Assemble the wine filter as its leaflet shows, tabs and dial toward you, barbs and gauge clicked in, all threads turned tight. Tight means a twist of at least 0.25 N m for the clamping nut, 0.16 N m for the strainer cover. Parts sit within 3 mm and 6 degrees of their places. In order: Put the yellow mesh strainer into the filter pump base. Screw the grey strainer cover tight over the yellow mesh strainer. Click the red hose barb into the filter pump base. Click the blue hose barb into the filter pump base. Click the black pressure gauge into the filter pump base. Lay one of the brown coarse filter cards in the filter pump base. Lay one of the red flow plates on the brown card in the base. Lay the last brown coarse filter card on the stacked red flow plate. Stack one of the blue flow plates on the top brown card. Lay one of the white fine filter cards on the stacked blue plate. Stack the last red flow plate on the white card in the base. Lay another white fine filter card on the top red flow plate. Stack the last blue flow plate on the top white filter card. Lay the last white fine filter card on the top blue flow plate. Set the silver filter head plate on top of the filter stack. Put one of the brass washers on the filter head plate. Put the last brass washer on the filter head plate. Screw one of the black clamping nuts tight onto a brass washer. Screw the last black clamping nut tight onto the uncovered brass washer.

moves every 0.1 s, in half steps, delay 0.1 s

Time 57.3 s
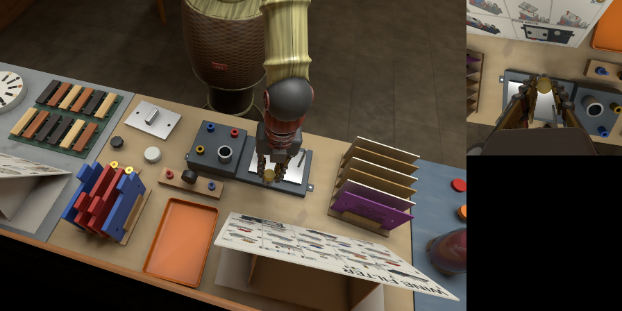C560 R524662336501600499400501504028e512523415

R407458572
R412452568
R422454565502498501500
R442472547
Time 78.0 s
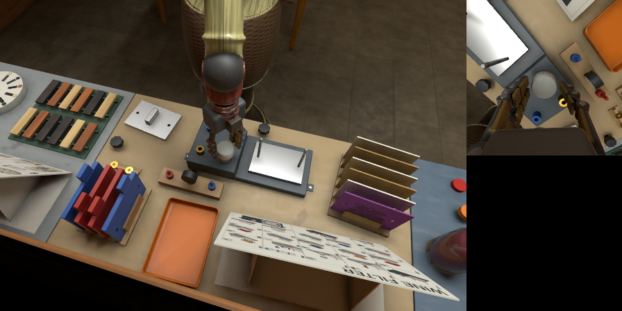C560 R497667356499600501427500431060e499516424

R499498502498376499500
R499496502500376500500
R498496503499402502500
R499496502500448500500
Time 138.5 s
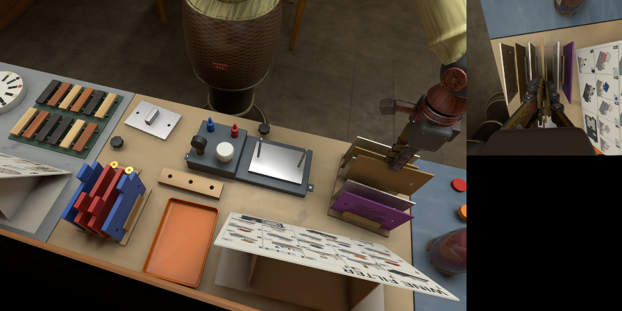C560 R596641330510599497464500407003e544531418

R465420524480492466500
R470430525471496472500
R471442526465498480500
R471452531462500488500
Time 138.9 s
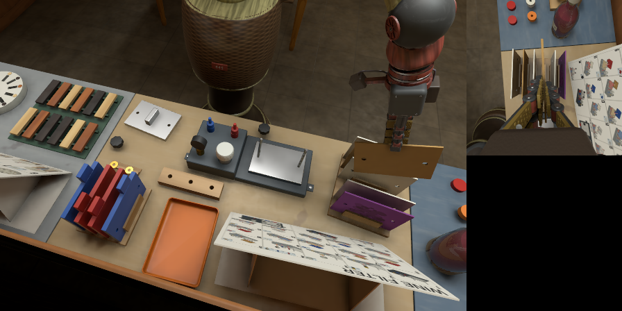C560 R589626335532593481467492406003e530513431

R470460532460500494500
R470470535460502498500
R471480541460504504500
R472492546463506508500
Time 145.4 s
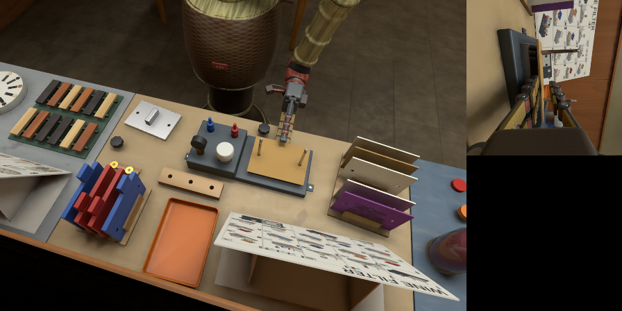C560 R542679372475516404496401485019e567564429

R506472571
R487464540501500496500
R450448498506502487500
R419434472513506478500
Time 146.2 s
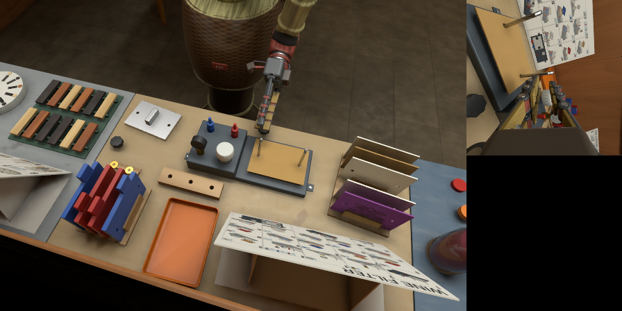C560 R522662373474537411470409471019e548536430

R388460437533528460500
R388464437533530457500
R388468437534532453500
R389468436533532450500
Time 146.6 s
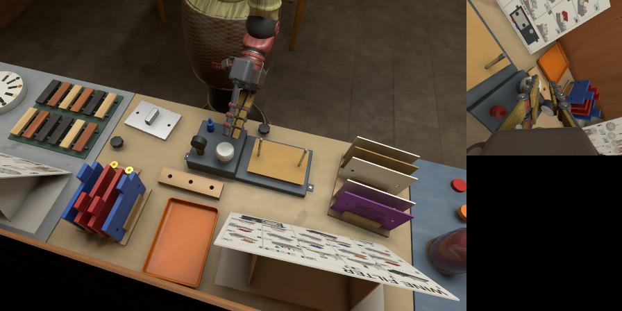C560 R499655360472563428440430462019e516511434

R390468434531530443500
R393468433530530440500
R389470436532532442500
R392472435533532443500
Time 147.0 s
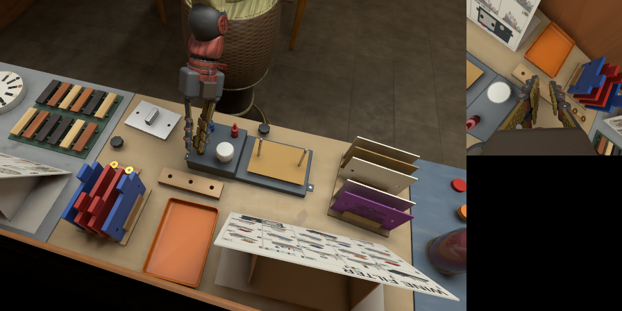C560 R476649346488585449411468467019e495502439

R394480435536532449500
R396482436538532461500
R393480436539536476500
R392480435536540491500
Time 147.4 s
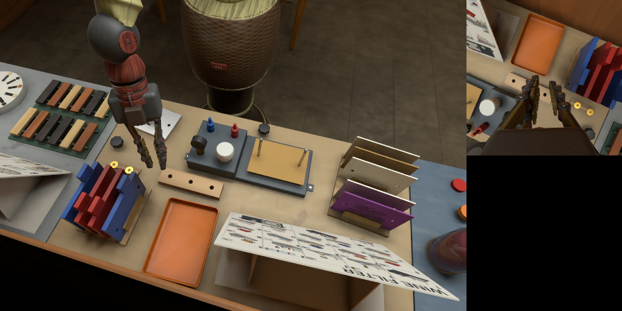C560 R454645332509596473401505486019e477507428

R391482432532540500500
R394486432527540507500
R403492436523536509500
R419500445517530510500
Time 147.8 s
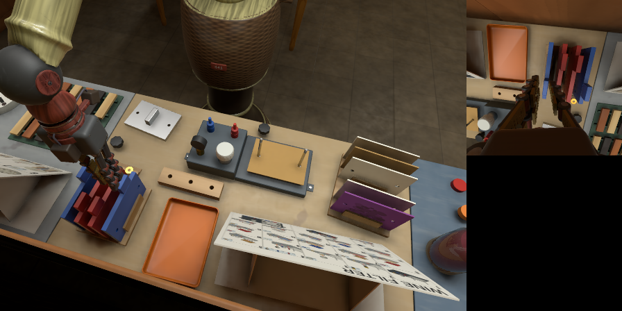C560 R431642318504600493401505516019e466524413

R449516464510520507500
R479530485
R500524497499502502500
hold
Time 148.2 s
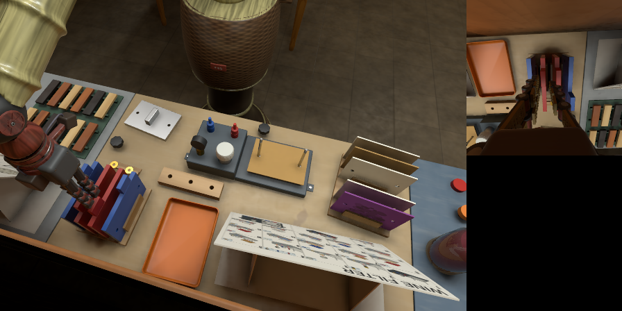C560 R421647311500600500404500528019e461541404

R504496501
hold
hold
hold
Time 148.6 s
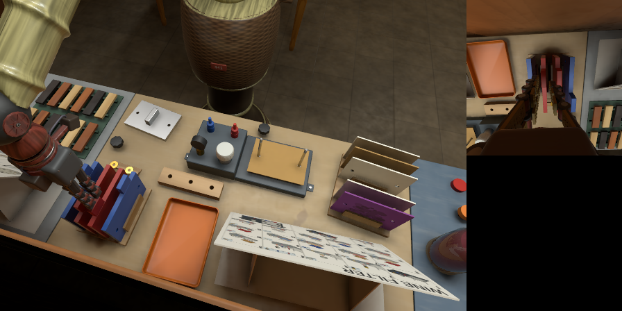C560 R421647311500600500404500528019e461542404

hold
hold
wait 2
R505496503
hold
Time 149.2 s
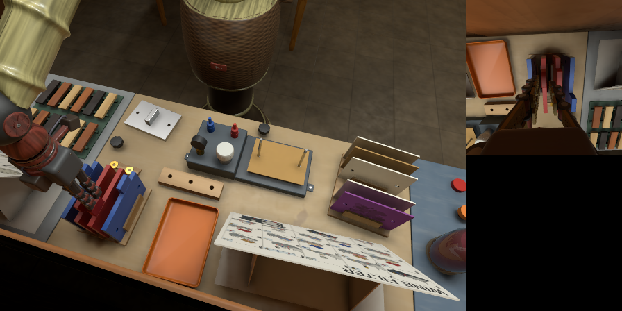C560 R421647311500600500404500528019e461542404

hold
hold
R499518502
R498538499
R497550500
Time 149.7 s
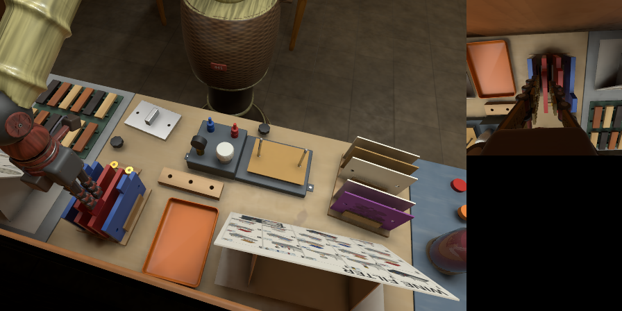C560 R422648311500600500404500528019e461542404

R500540500
R500522503
hold
hold
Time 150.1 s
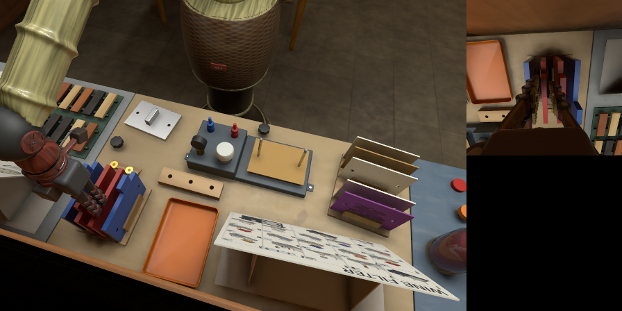C560 R421657311500600500404500528019e460547402

hold
hold
hold
hold
R502496504500500500481
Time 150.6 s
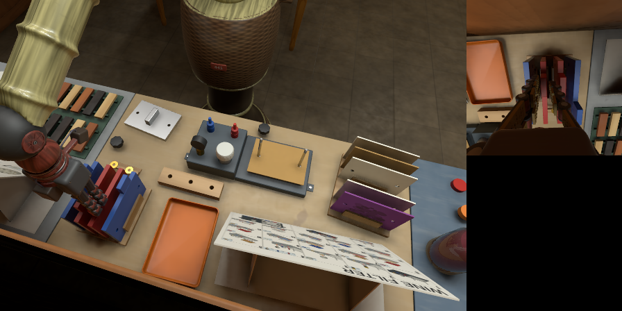C560 R421657311500600500404500528019e460547402

hold
hold
hold
hold
hold
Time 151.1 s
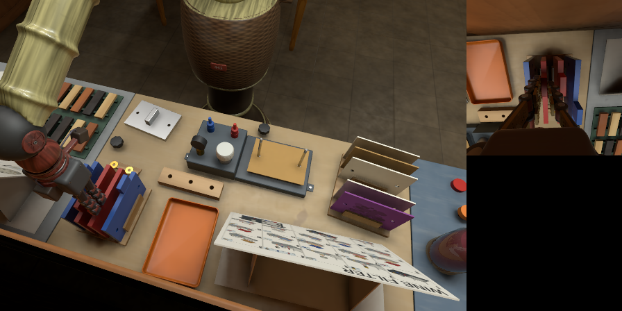C560 R421657311500600500404500528012e460547402

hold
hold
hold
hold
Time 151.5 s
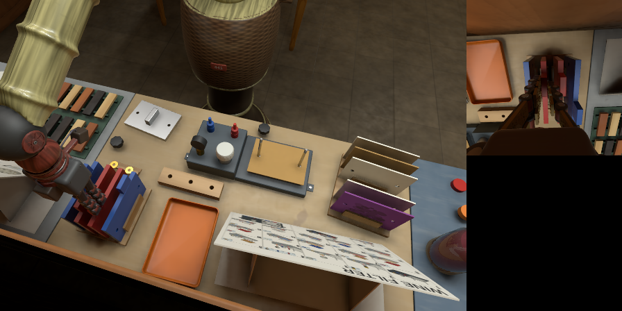C560 R421657311500600500404500528012e460547402

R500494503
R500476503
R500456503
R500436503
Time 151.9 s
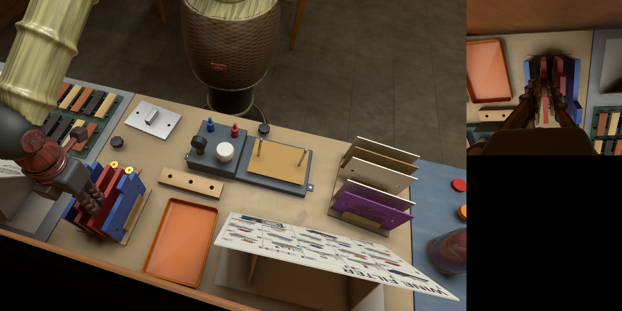C560 R421655311500600500404500528011e460546402

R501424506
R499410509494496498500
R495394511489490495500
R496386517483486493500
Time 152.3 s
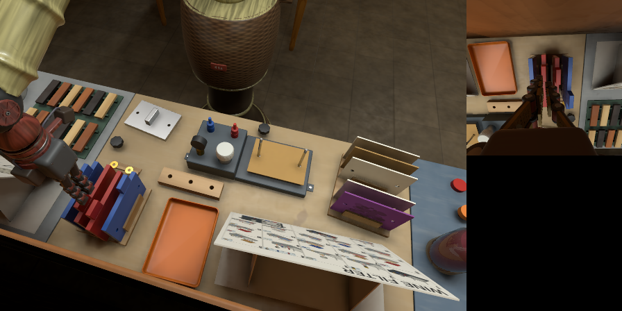C560 R421639311501600497403501526000e461539406

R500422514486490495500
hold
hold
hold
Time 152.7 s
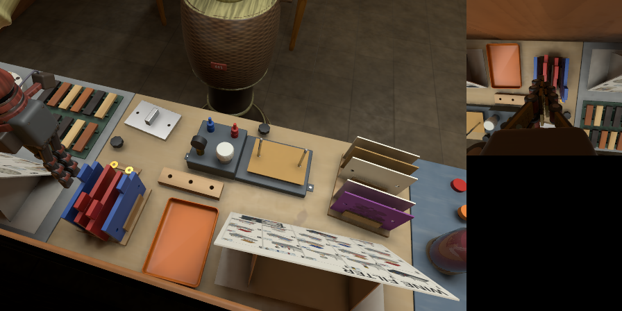C560 R420626314504599490402506520000e461527413

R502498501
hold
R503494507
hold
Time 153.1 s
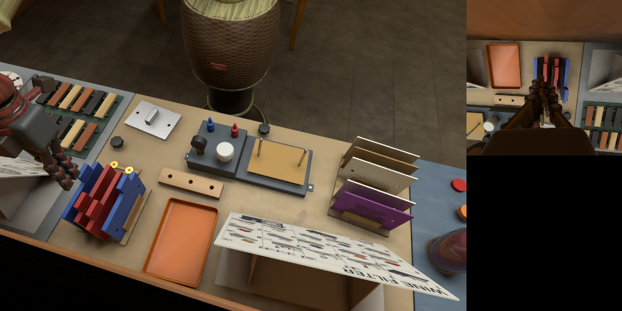C560 R420627313504599490402506520000e461528413

R502500501500500500519
R497506500502502501500
R490516503506506502500
R482534504510508503500
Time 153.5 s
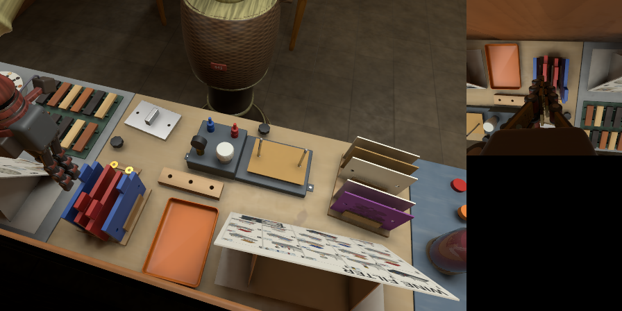C560 R420628313503600491402505521000e461528412

R474550506509506504500
R471554506508506503500
R474546506508506503500
R482536504
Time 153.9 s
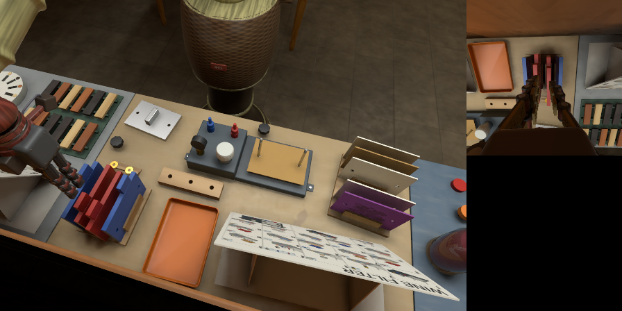C560 R415638314501600498403502526019e458537408

R492534504503502502500
R498528503
R502524501
R503514502
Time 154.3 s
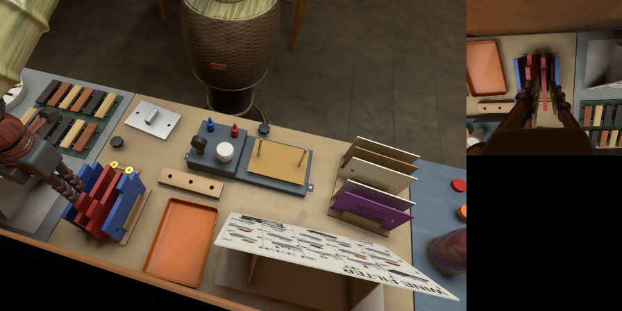C560 R412645314500600500404500528019e456543405

hold
R502498504
hold
hold
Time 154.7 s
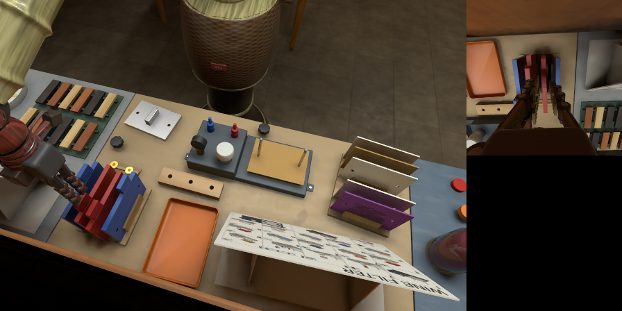C560 R413647314500600500404500528019e456543405

R502518501
R502538501
R502550501
R500538500
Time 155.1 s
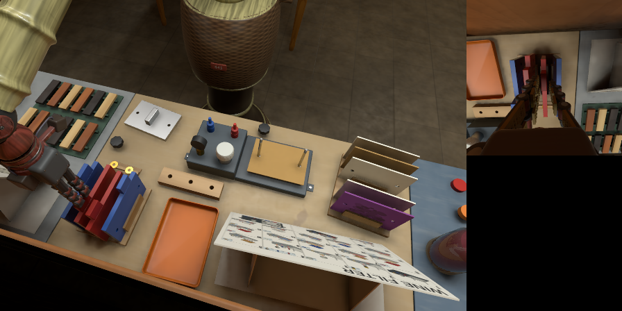C560 R413653314500600500404500528019e456546404

R500520503
hold
hold
hold
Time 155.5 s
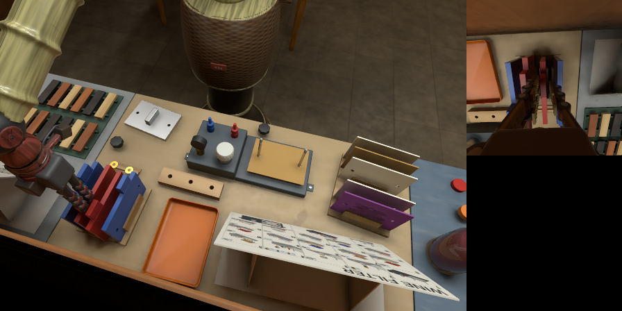C560 R412657313500600500404500527019e455548403

hold
R503498502
hold
hold
R502496504500500500481
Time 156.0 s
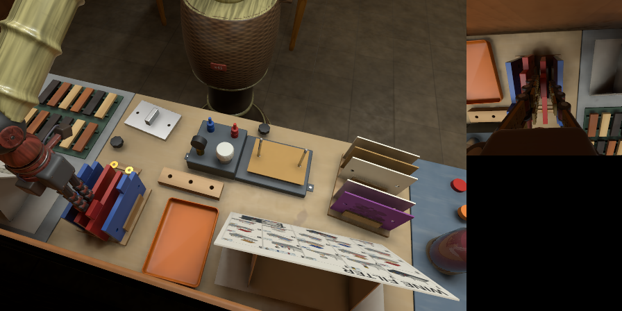C560 R413657313500600500404500527019e456548403

hold
hold
hold
hold
hold
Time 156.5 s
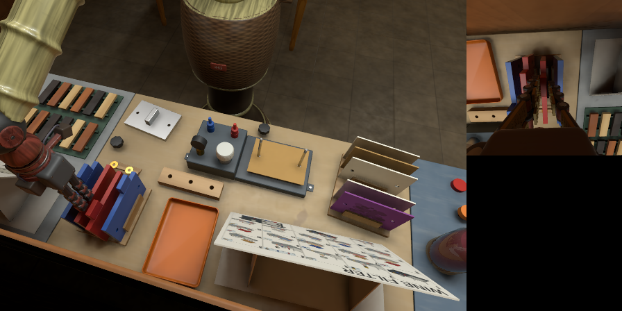C560 R413657314500600500404500527012e455548403

hold
hold
hold
hold
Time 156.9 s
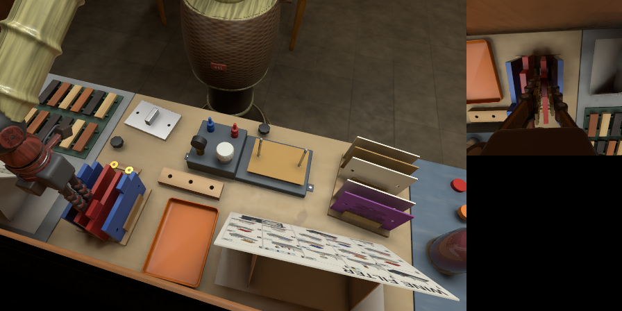C560 R413657314500600500404500528012e455548403

hold
R503496502499502502500
R503492502500502503500
R504476501
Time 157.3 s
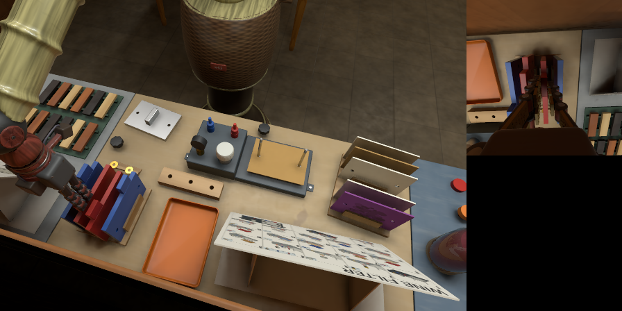C560 R413657314500600500404500528011e456548403

R503456502
R502436504
R501424506498500499500
R495408514492500497500
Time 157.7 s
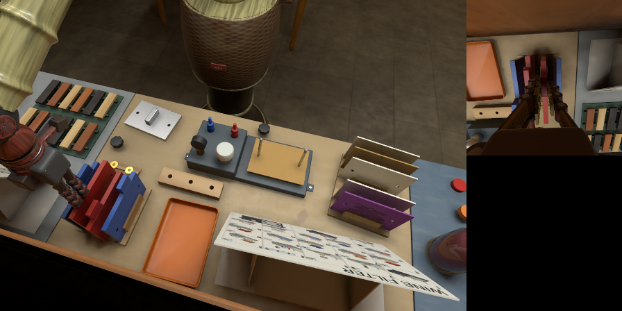C560 R413649314499600500404499528011e457545404

R490396527485500494500
R490388542477496491500
R498388550473494490500
R515396555467490494500
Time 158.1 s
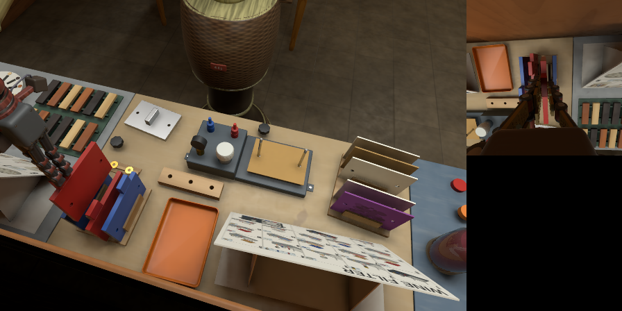C560 R411629319504599487404507526011e457528415

R532410555467486498500
R552432554469482505500
R563452550472480512500
R574474545473478520500
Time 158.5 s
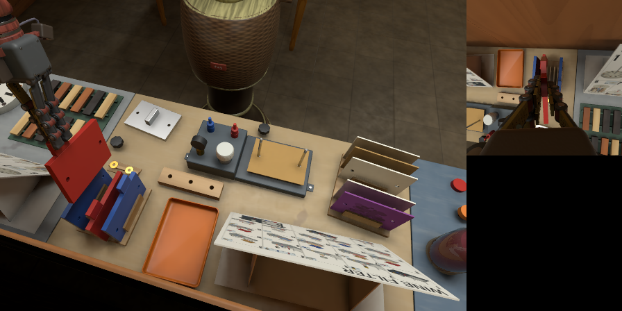C560 R418613330505593464402511514011e463506435

R579488544475478524500
R586500544480480528500
R590508542485480528500
R594514540486480530500
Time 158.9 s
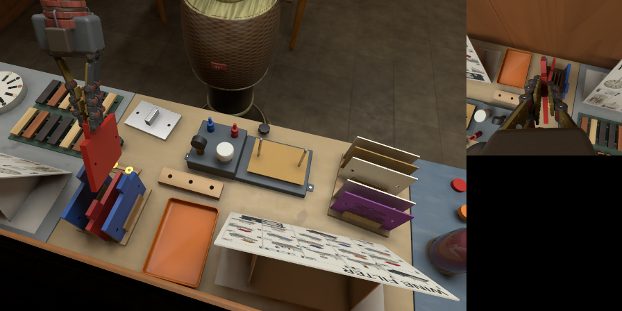C560 R434611338495586449400493499011e476494451

R597520537488478531500
R598522538490478532500
R599522541490480532500
R599522544490480532500
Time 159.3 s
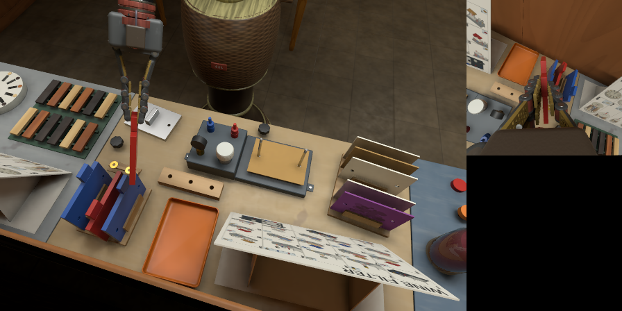C560 R454616345484578440406470486011e488490460

R602522543490478532500
R603522541491478530500
R604524540491478530500
R607524539491478530500
